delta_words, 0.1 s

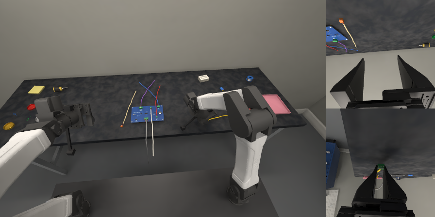R 246 675 432, 66 70 29, -35 -6 93, 14. L -366 537 341, -7 64 77, -100 0 -9, 75. Head -5 52. Camera 1499, 0 79 61, 100 0 0

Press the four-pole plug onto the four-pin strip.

R left 35 up 24 near 7 tipaway 6 ccw 2 tipleft 2 close 10 L right 0
